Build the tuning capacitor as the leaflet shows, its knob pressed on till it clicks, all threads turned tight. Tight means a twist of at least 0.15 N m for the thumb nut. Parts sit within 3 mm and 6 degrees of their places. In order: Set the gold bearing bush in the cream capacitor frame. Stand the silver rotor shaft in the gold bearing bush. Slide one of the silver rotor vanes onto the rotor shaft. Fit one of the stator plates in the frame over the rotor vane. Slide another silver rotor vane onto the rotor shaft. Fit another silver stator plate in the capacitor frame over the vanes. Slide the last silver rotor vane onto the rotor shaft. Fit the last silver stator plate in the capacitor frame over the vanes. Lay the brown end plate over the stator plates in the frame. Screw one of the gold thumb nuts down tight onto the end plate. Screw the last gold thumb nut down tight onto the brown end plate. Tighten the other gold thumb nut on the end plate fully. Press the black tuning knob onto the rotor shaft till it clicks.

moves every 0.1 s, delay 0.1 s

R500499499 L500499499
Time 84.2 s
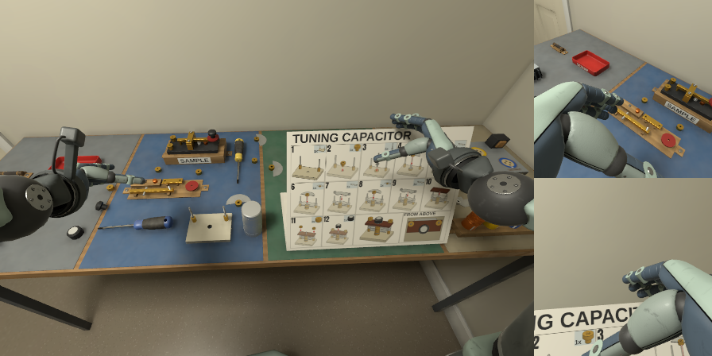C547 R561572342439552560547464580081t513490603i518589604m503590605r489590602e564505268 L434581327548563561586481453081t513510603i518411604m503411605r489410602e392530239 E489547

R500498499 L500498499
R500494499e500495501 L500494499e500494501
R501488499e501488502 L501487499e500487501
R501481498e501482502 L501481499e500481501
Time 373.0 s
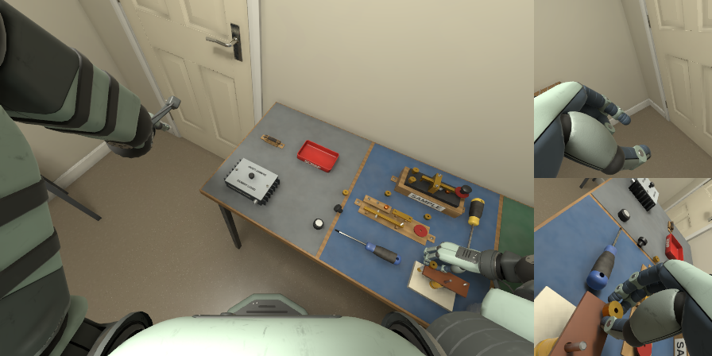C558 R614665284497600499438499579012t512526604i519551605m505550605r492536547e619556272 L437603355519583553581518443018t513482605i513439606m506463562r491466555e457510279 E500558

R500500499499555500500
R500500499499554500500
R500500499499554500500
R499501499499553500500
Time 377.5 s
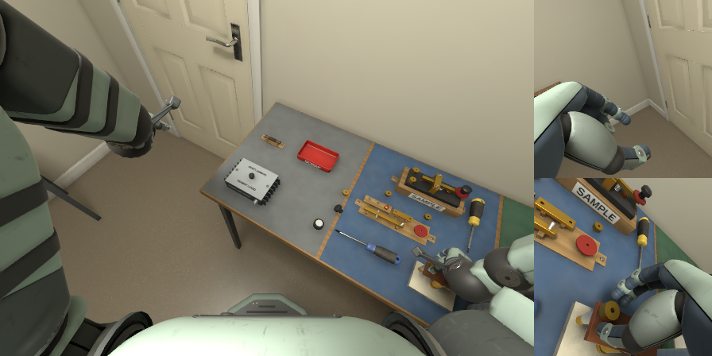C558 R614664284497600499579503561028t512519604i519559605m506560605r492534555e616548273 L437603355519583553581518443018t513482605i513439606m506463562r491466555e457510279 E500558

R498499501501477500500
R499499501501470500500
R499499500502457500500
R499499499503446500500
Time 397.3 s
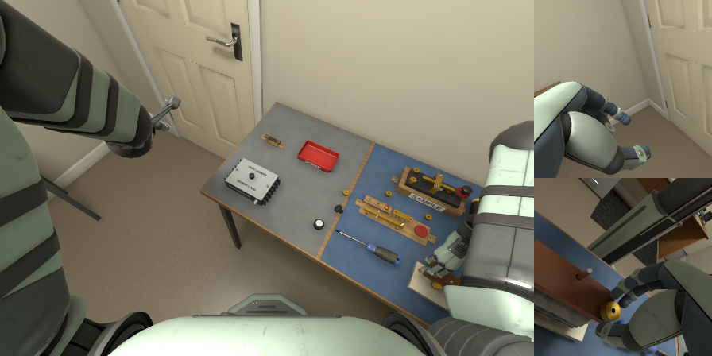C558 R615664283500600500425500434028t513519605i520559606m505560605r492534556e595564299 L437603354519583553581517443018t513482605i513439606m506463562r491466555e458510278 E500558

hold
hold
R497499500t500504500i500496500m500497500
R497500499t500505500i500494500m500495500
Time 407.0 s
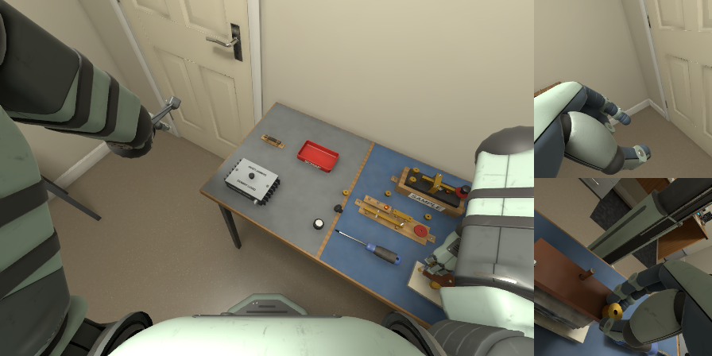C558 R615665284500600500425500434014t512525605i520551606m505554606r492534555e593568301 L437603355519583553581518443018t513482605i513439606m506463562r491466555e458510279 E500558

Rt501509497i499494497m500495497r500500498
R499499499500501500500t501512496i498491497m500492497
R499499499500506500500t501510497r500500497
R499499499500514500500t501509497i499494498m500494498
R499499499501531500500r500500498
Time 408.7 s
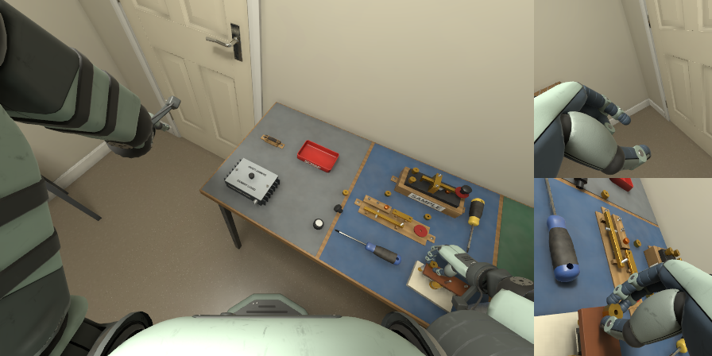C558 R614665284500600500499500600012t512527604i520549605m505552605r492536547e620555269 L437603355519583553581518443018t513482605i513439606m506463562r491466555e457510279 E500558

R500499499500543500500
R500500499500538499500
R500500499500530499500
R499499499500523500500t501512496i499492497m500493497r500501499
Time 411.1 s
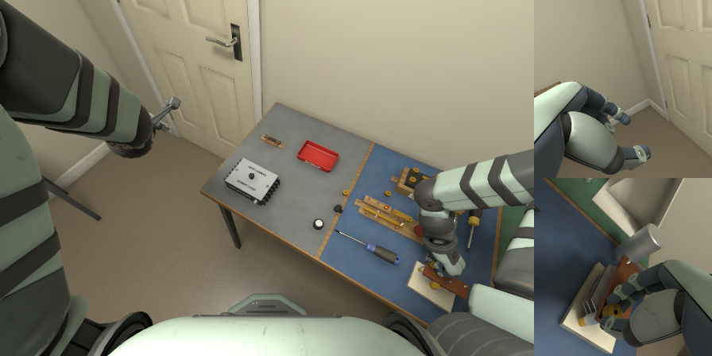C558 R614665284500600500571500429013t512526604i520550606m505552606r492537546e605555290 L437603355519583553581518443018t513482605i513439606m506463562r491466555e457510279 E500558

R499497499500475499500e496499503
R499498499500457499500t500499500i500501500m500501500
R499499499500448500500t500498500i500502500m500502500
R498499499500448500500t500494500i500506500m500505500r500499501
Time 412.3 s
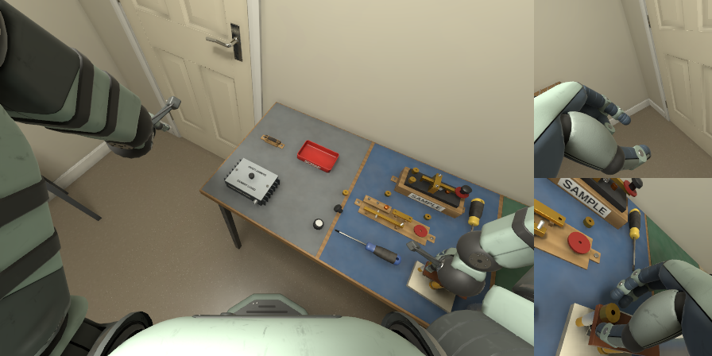C558 R614665284500600499583500555028t512519605i520559606m505559606r492534555e615550275 L437603355519583553581518443018t513482605i513439606m506463562r491466555e457510279 E500558

R498499500501480500500e517505472
R498499500501475500500e514508478
R499498500501470500500
R500498501501468499500
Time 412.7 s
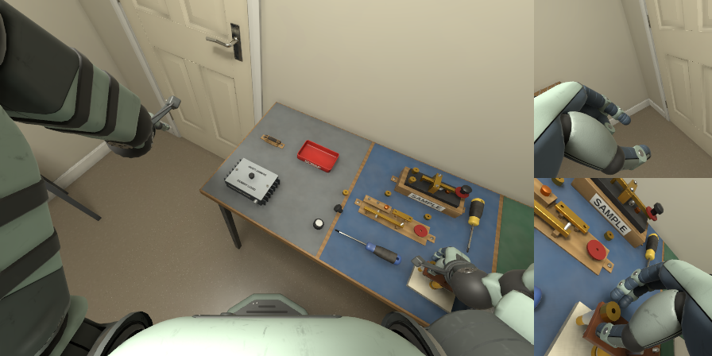C558 R614665284500600499562501578028t512519605i520559606m505559606r492534555e621552266 L437603355519583553581518443018t513482605i513439606m506463562r491466555e457510279 E500558

R499499500501462499500
R498499500500454500500e500501500
R499498499500448500500
R499499499500447500500
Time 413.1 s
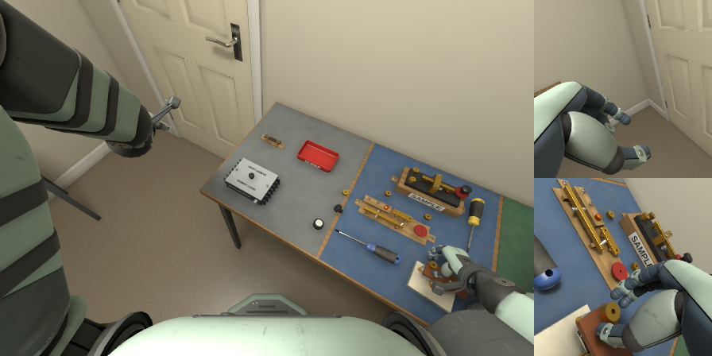C558 R614665284500600500509500600028t512519605i520559606m505559606r492534555e621553266 L437603355519583553581518443018t513482605i513439606m506463562r491466555e457510279 E500558

R499499498500447500500
R498499499500447500500
R498499499500446500500
R498499499499447500500
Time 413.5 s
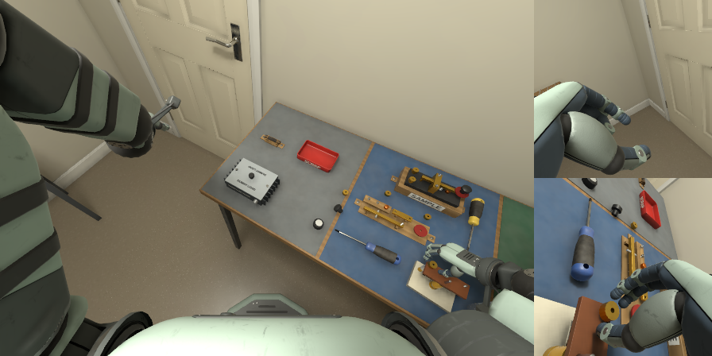C558 R614665284500600501437500578028t512519605i520559606m505559606r492534555e618555272 L437603355519583553581518443018t513482605i513439606m506463562r491466555e457510279 E500558

R499499498499447500500
R499499499500447500500
R499499499500447500500
R499499499500447499500
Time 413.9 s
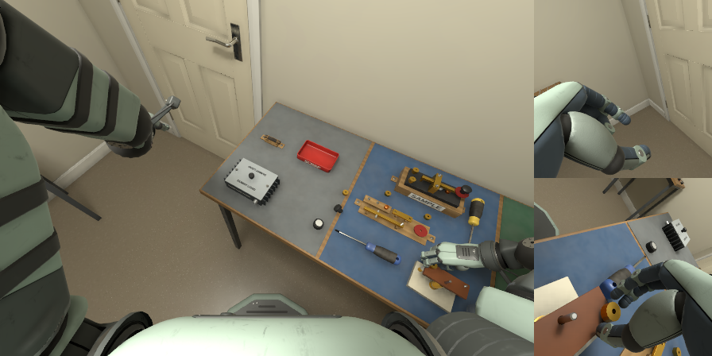C558 R614665284500600501401500512028t512519605i520559606m505559606r492534555e611559284 L437603355519583553581518443018t513482605i513439606m506463562r491466555e457510279 E500558

R499499499499447499500
R499499499499448500500
R498499499500460500500
R498499499500481500500
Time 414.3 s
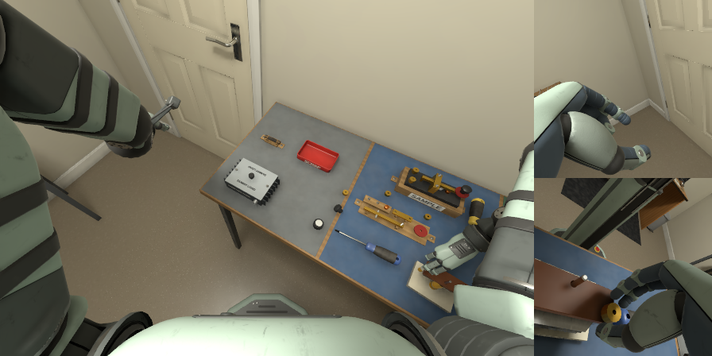C558 R615665283500600500419500441028t512519605i520559606m505559606r492534555e595564299 L437603355519583553581518443018t513482605i513439606m506463562r491466555e457510278 E500558

hold
hold
hold
hold
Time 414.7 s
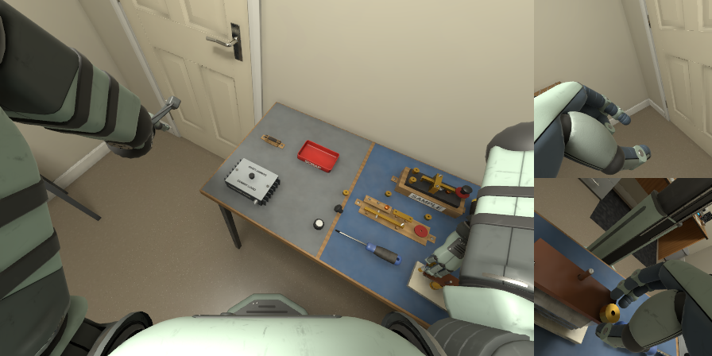C558 R615665283500600500425500434028t512519605i520559606m505559606r492534555e594565300 L437603355519583553581518443018t513482605i513439606m506463562r491466555e457510279 E500558

R499501500t500503500i500498500m500497500
R499502500t501504499i500497499m500498499
Rt501510498i500493498m500495498r500500498
R499500498t500501500i500498500m500499500r500501500
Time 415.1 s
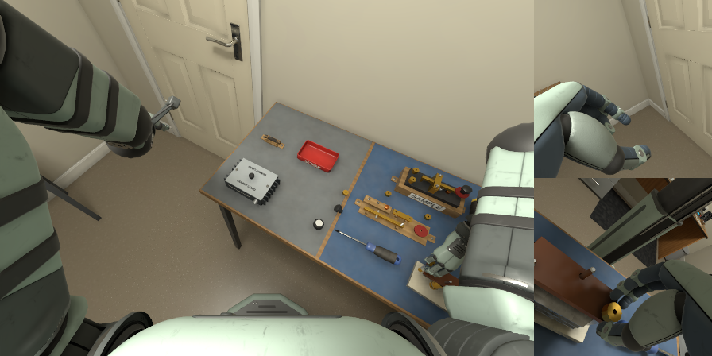C558 R615665284500600500424500434023t513522604i520557605m505557605r492534555e594565299 L437603355519583553581518443018t513482605i513439606m506463562r491466555e457510278 E500558

Rt500507498i500497499m500496499r500500499
Rt500497501i500503501m500501501r500500501
Rt500497501
hold
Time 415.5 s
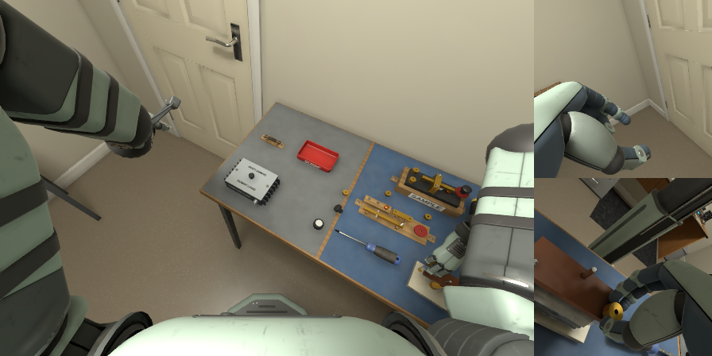C558 R615665284500600500424500435020t513523604i520556605m505556605r492534555e594565299 L437603355519583553581518443018t513482605i513439606m506463562r491466555e457510278 E500558

hold
R499499498
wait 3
Rt500504500i500496500m500497500
Rt500506500i500494500m500495500
Ri500494500m500495500
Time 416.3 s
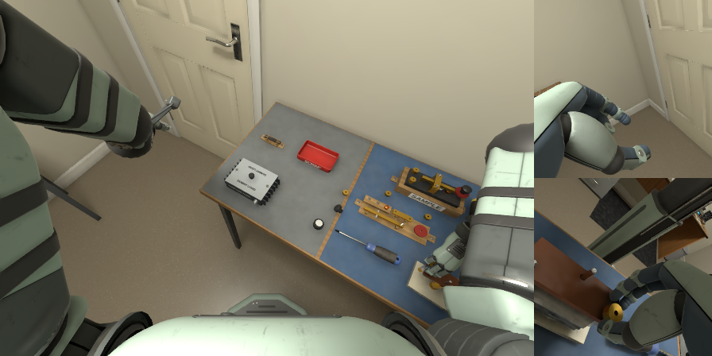C558 R615665283500600500424500435019t513524605i520555606m505555605r492534555e594565300 L437603355519583553581518443018t513482605i513439606m506463562r491466555e457510279 E500558

Rt500500499i500494500m500495500
Ri500494500m500500499
Rt500507498i500497498m500497498
Rt501516496i499495497m500494497r500500498
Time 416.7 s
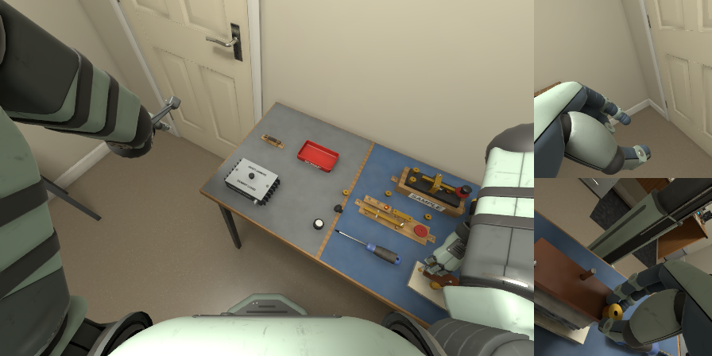C558 R615665283500600500424500435015t513524604i520549606m505553605r492534555e594565300 L437603355519583553581518443018t513482605i513439606m506463562r491466555e457510279 E500558

Rt502519495i499495497m500492497
R499499499500503500500t502516495r500500497
R498498499500508500500i498494498
R498499498501522500500r500500498
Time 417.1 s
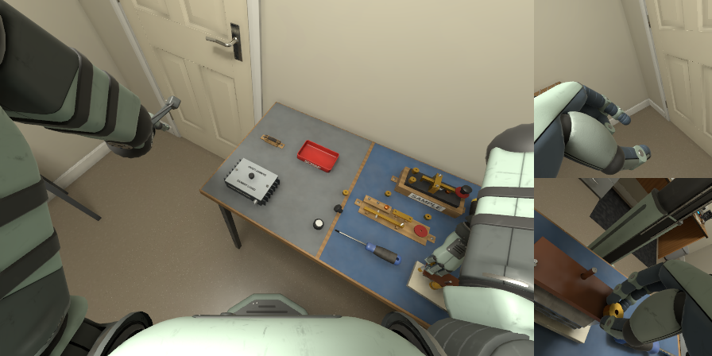C558 R615665283500600500423500437012t513527604i521549605m505553605r492534553e596565298 L437603355519583553581518443018t513482605i513439606m506463562r491466555e457510278 E500558

R498499498501540500500r500500498
R499499498501553500500
R499499499501557500500m499491496r500500498
R499499500500557500500
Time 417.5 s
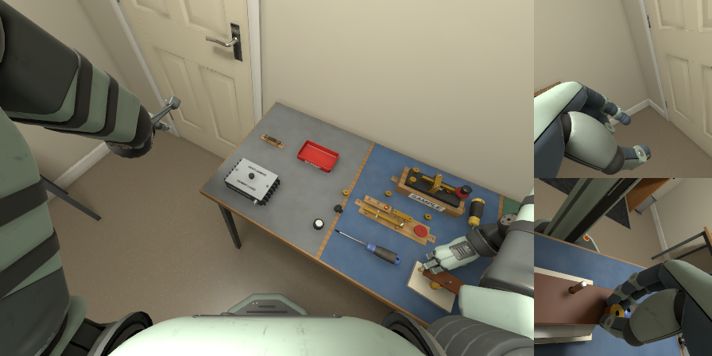C558 R614666283500600500400500491010t514528604i519549605m505553605r492534551e611560285 L437603355519583553581518443018t513482605i513439606m506463562r491466555e457510279 E500558

R498500500500558501500t500514496m500490496r500501498
R499500500500558501500t500513496r500501498
R499500499501557500500
R499501499500557500500r500501499
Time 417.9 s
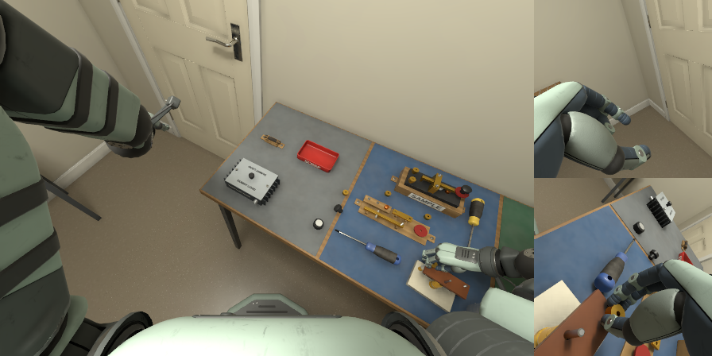C558 R614666284499600500426500567010t513528604i519548605m506553605r492535548e619556271 L437603355519583553581518443018t513482605i513439606m506463562r491466555e457510279 E500558

R500501499500558500500
R501502499500557500500t501515494m499489495r500501499
R501502499500558499500t502517494i499494498m499488495
R501502498500554499500t502519493i499493497m499487494
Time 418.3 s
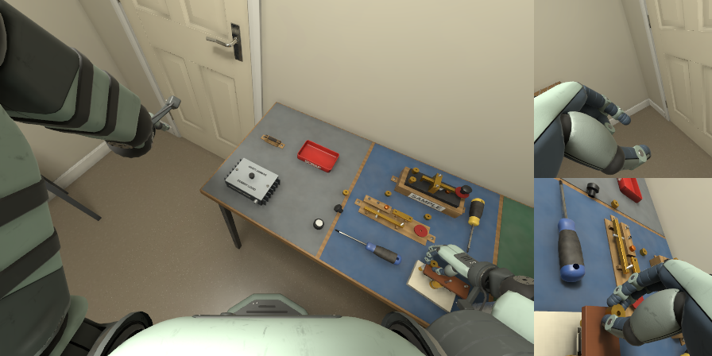C558 R614666284499600500499500600010t513529604i519548605m506553605r492536547e622554265 L437603355519583553581518443018t513482605i513439606m506463562r491466555e458510279 E500558

R501502497500547500500
R501503497499543500500t502518493m499486494
R501503497499535500500
R501502496499525499500
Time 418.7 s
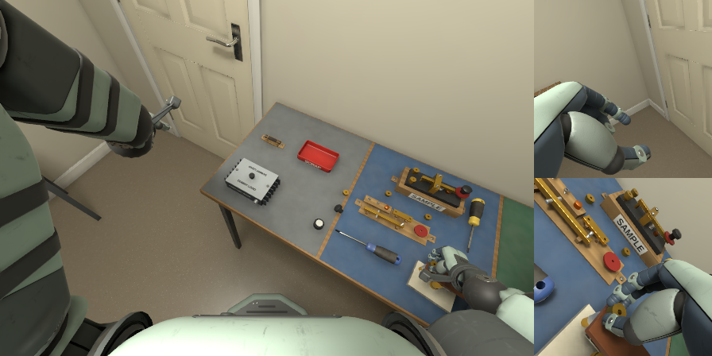C558 R614666285499600501562500579009t513530604i520547604m506554605r492536547e622553266 L437603355519583553581518443018t513482605i513439606m506463562r491466555e458510279 E500558

R501502496499519499500
R501502495499517500500e493498514
R501502496499518500500e492505519
R501502496499518500500e491511522
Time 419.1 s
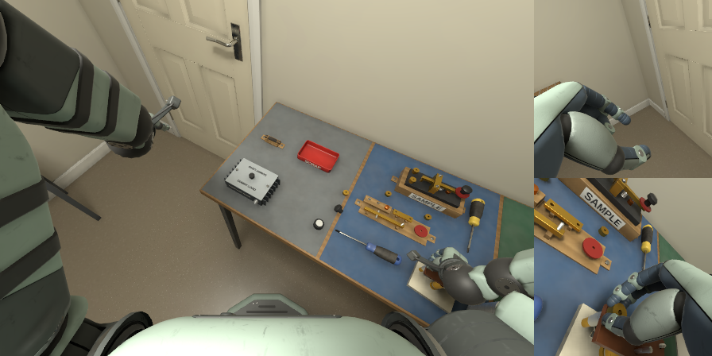C558 R614666284500600501581500558008t513530604i520547604m506554605r492536547e619552271 L437603355519583553581518443018t513482605i513439606m506463562r491466555e458510279 E500558

R501502497499520500500e488516527
R501502497499524500500
R501501498499527500500i499495498
R501501498499528500500
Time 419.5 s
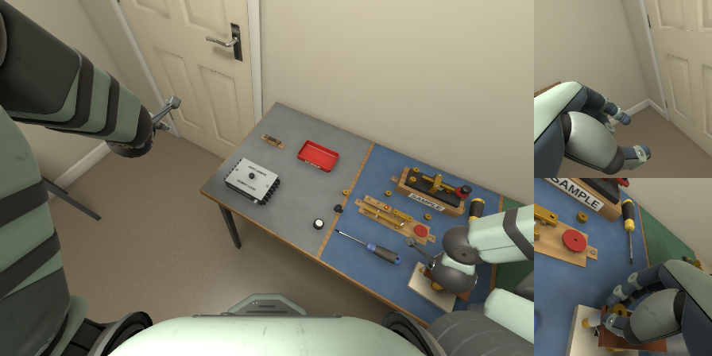C558 R614666284500600501595500531008t513529604i520547604m506554605r492536547e613558281 L437603355519583553581518443018t513482605i513439606m506463562r491466555e458510279 E500558

R501502498499532500500
R500502498499543500500
R500502498499553500500
R499502498499558501500
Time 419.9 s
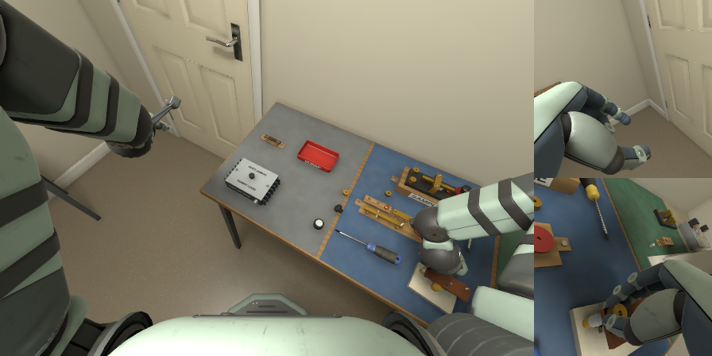C558 R615666284500600501598500479008t511529604i520546604m506554605r492536547e608559288 L437603355519583553581518443018t513482605i513439606m506463562r491466555e458510279 E500558

R498501498499552501500t505518493i499497499m499487494
R497501497499532501500
R497502497500512501500
Rt507518493i499498500m498483493
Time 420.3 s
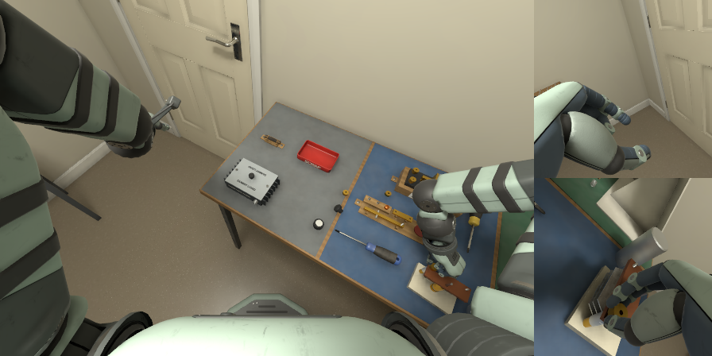C558 R615666284501600500571499429008t510529604i520546604m506555605r492536547e608559287 L437603355519583553581518443018t513482605i513439606m506463562r491466555e457510278 E500558

hold
R497501498499500501500t504512496m499489496
R497499498t500503499i500499499m500497499
R497496498499499501500t499500500i500500499m501500500
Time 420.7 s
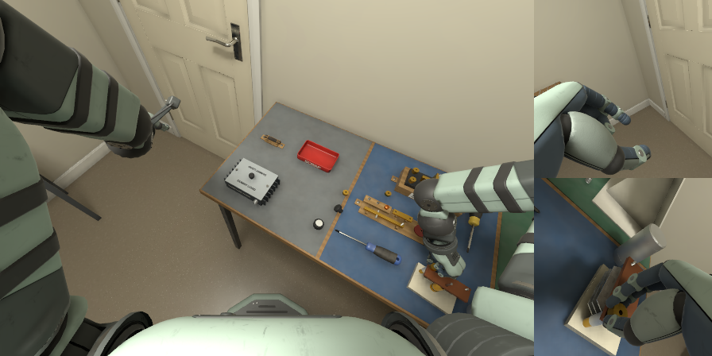C558 R615666284501600501570500429009t511529604i520546604m506555605r492536547e609559287 L437603355519583553581518443018t513482605i513439606m506463562r491466555e457510278 E500558

R497495498500497501500t500499500i500501499m500501500e501499498
R498495499500489500500e501499499
R498497499500471500500t500499499i500501500m500501499
R498499499499455500500t500497499i500504500m500504499
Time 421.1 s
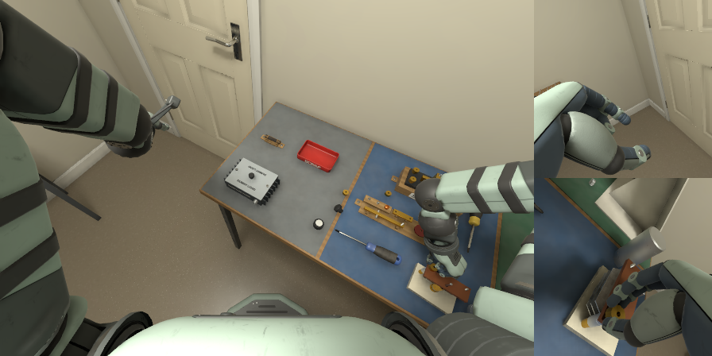C558 R615665284500600501578500438012t510527604i520547603m507557605r492536547e609558286 L437603355519583553581518443018t513482605i513439606m506463562r491466555e457510279 E500558

R499499499499447499500t501492500i500509501m500506500r500499503
R499499499500452499500t502491501i500510502m499504501r500498505e505500495
R499499499501471500500t502494501r500498506
Rt501498501i500504501m499499500r500499505
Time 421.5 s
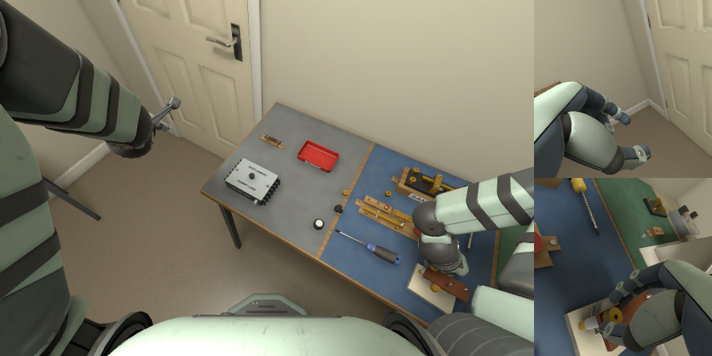C558 R614665284500600500600500501027t511519604i520556605m506562605r492534550e610558285 L437603355519583553581517443018t513482605i513439606m506463562r491466555e458510279 E500558

Rm499498500r500500504
hold
Ri500501500
hold
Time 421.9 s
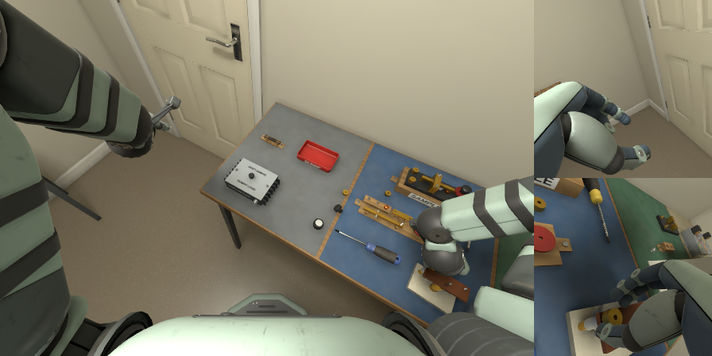C558 R614665284500600500600500503028t512519605i520559605m505560606r492534555e610558285 L437603355519583553581518443018t513482605i513439606m506463562r491466555e457510279 E500558

R498499497
R497499495
R497499495
hold
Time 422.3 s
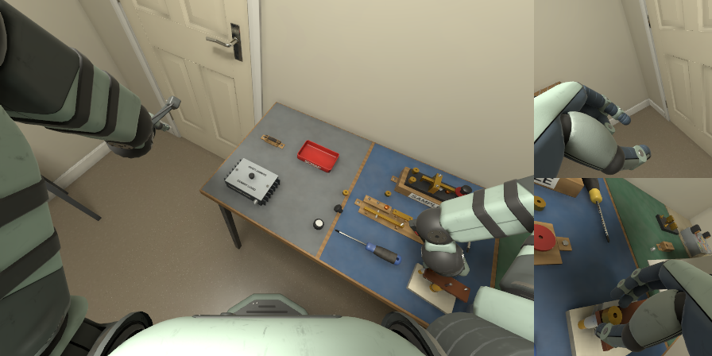C558 R614665283500600500600500503029t512519605i520559605m505560606r492534555e610558285 L437603355519583553581518443018t513482605i513439606m506463562r491466555e457510279 E500558

hold
R499500499t501502500i500499500m500499500
R499501499t501504499m500498499
R499501499t501511498i499494499m500495499r500500499
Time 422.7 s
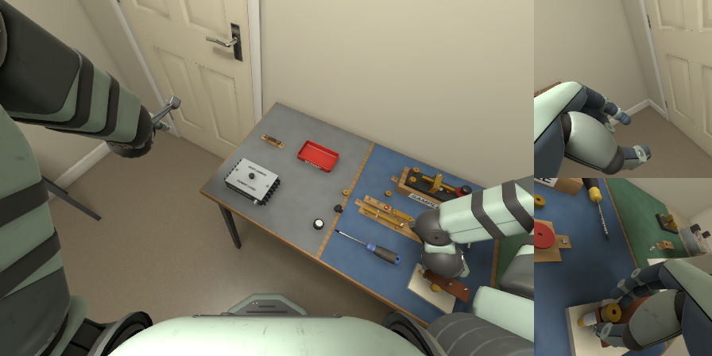C558 R614665283500600500600500503026t513520605i520559605m505559605r492534555e610559286 L437603355519583553581518443018t513482605i513439606m506463562r491466555e457510279 E500558

Rt500501500i500499500m500499500r500499500
Rt500508498i500495499m500496499r500500499
Rt500497501i501501501m500500501r500500501
Rt500498500i500499500m500499500
Rt500496501i500497500m500497500
Ri500494500m500495500
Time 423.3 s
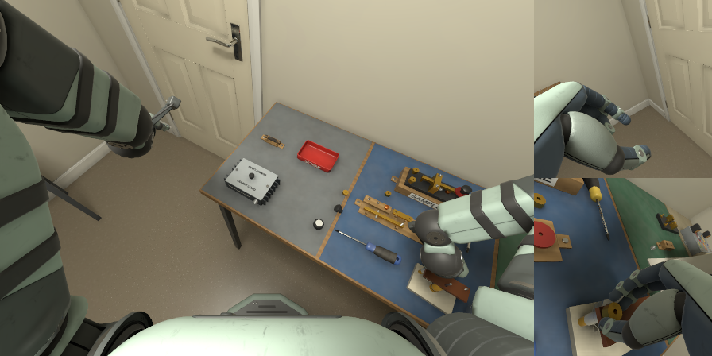C558 R614665283500600500600500503019t513523604i520555605m505555605r492534556e610559286 L437603355519583553581518443018t513482605i513439606m506463562r491466555e457510279 E500558

hold
Ri500495500m500501500
Rt500506499i499498499m500497499r500500499
Rt501516496i498494497m500493497r500500498
Rt502524492i498489496m500488495r500500497
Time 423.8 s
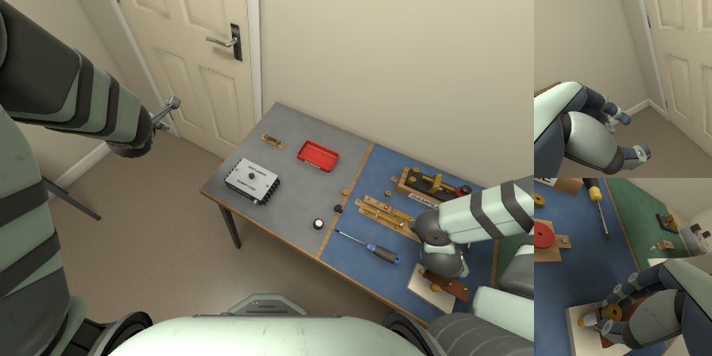C558 R614665283500600500600500503015t513525604i520551606m505554605r492534555e610559286 L437603355519583553581518443018t513482605i513439606m506463562r491466555e457510279 E500558

Rt502519493i498490496m500490495
Rt502519493i498489496m499488495r500500498
Rr500500498
R499501499r500500498
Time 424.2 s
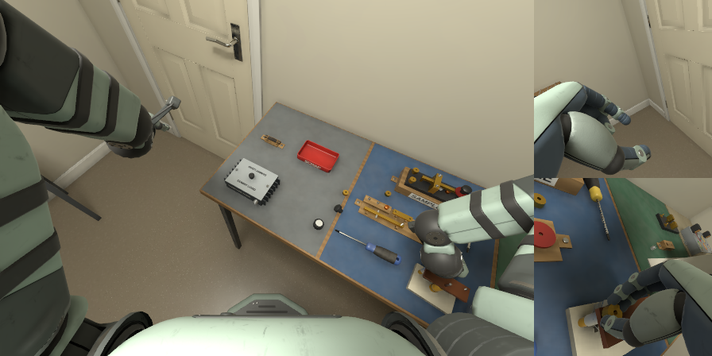C558 R614665283500600500600500503011t513527604i519549605m505552605r492534552e610559286 L437603355519583553581518443018t513482605i513439606m506463562r491466555e457510279 E500558

R499503499t502520492r500500498
R499503499
R499503499500501500500t503522491i498488496m500488495r500500498
R499503499500508500500r500501498
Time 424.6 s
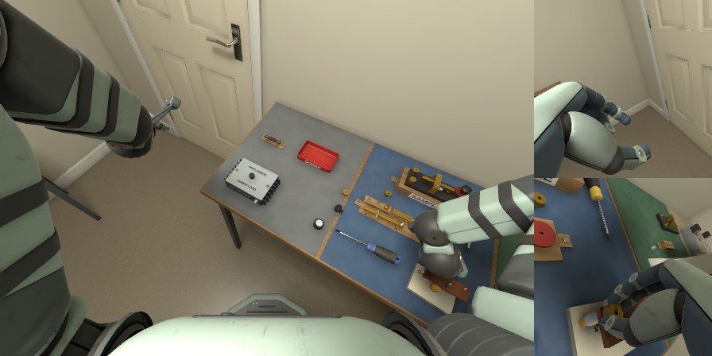C558 R614666283500600500600500503010t513528604i519550605m504552605r492534550e610560287 L437603355519583553581518443018t513482605i513439606m506463562r491466555e458510279 E500558

R500502499500515500500i498488495
R500502499500519500500r500501498
R499502499500520501500
R499502498500520501500
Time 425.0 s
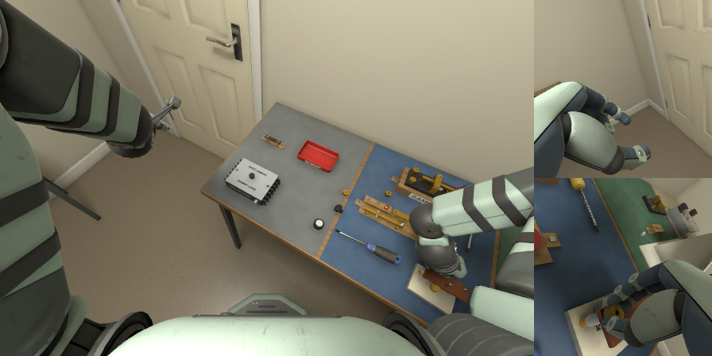C558 R614666283501600500598500480010t510528604i519548605m504552605r492535547e608559288 L437603355519583553581517443018t513482605i513439606m506463562r491466555e458510279 E500558

R499502498500521501500
R499502497500521500500
R499502497500520500500t509522491i499491496m501487494r500501500
R499502497500520500500
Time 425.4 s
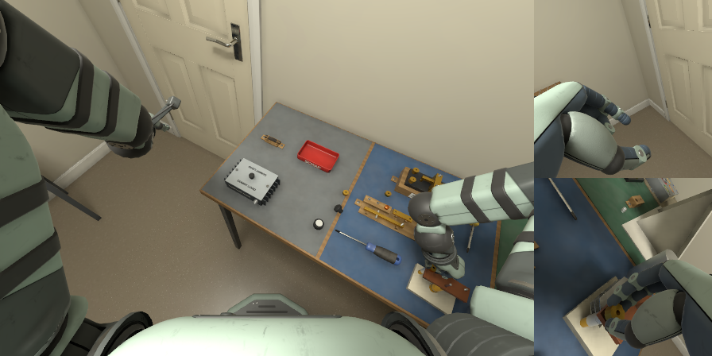C558 R614666283501600500590500457010t507528603i519548604m504553605r492535547e608559288 L437603355519583553581518443018t513482605i513439606m506463562r491466555e458510279 E500558

R499502497500520501500
R499502498500520501500t511522491i497492497m498485493
R499502498500519501500
R499502498500513500500t513521491
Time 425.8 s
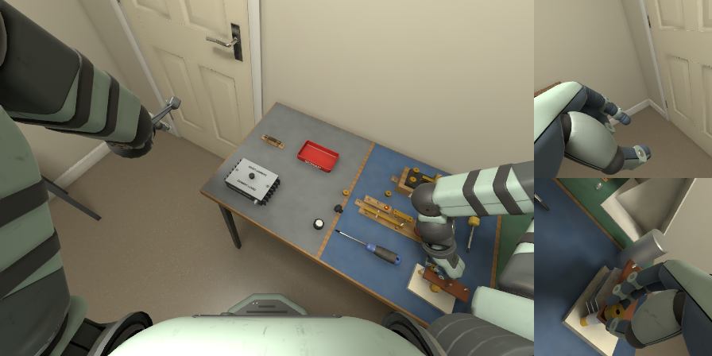C558 R614666283500600500573500432009t507529603i520548604m504553605r492536547e609559287 L437603355519583553581518443018t513482605i513439606m506463562r491466555e458510279 E500558

Re502505499
hold
R498501497t506521491i499491497m501485493
Rt496516493m501489495
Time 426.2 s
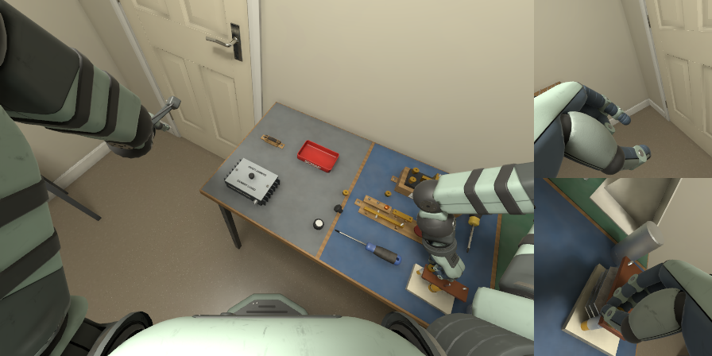C558 R614666282500600500570499429000t521538600i519545604m503547603r492536547e610560286 L437603355519583553581518443018t513482605i513439606m506463562r491466555e457510279 E500558

R497498499t494508497i500495498m501495498r500500501
R497495500500499500500t493495502i500503500m500506502r500499504
R498494500500497500500t493483504i501511501m501513503r500499504
R499494499500495500500t494481504i501512501m501515503r500498506
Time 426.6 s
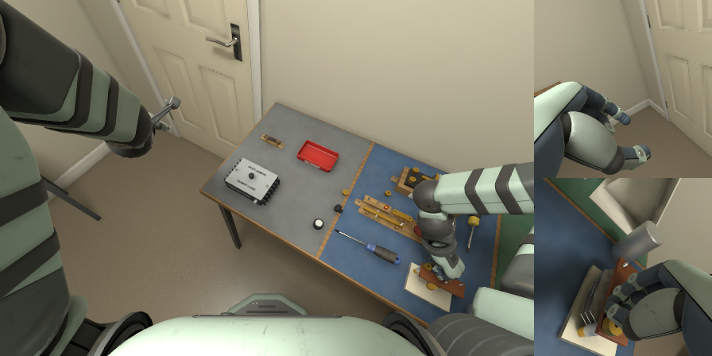C558 R614665283500600500571500430001t517536601i520550604m504549604r492535550e610559286 L437603355519583553581518443018t513482605i513439606m506463562r491466555e457510279 E500558

R499496498500481500500t495480504i500510501m501510502r500499505
R498498498500462500500t495484502r500499504
R497499499500449500500t495487501
R497500499500446500500t495489500e502502498
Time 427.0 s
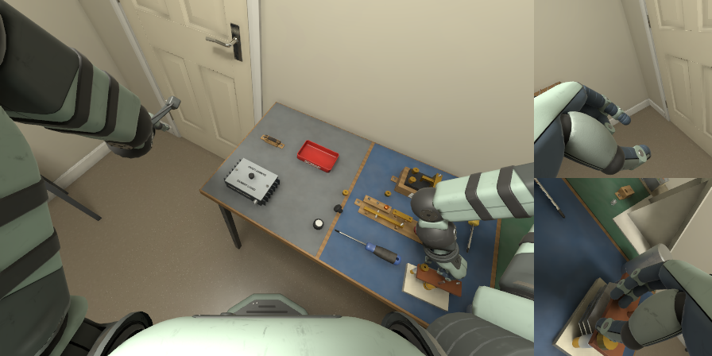C558 R614664283500600500595500469028t514519605i520559605m505559606r492534555e608558287 L437603355519583553581518443018t513482605i513439606m506463562r491466555e457510279 E500558

R498499498500461499500
R499499497500482499500t495495500
R500500498500495500500t495499500
Rt495501500
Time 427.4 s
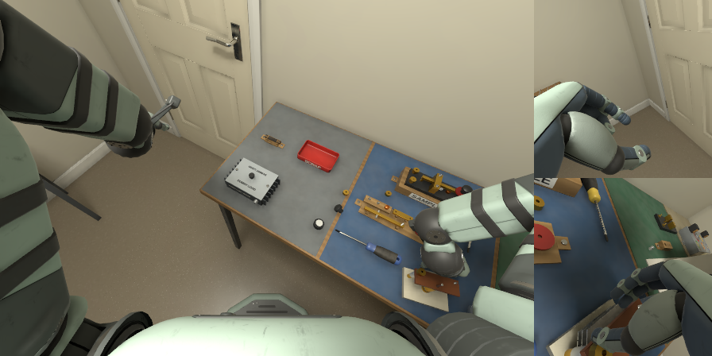C558 R613664283500600500600500503034t513512605i520559605m505559606r492534556e610558286 L437603355519583553581518443018t513482605i513439606m506463562r491466555e457510278 E500558

Rt495503500
R499499497t496504499
R487500492t496504499
R472500486t496505499
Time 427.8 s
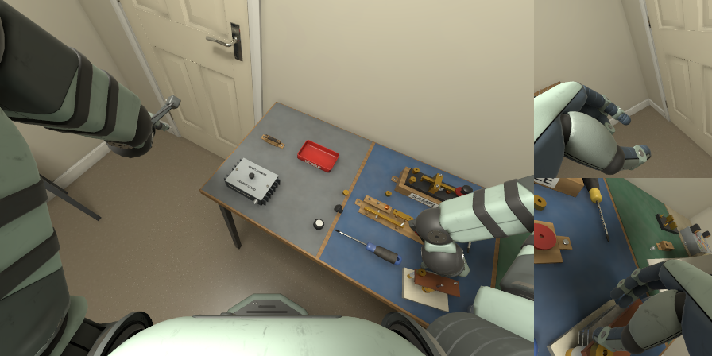C558 R613664283500600500600500503032t512515605i520559605m505559606r492534556e610558285 L437603355519583553581518443018t513482605i513439606m506463562r491466555e457510278 E500558

R471500487e466513533
R484499493t497500500
R495499497t499499500
Rt499498500
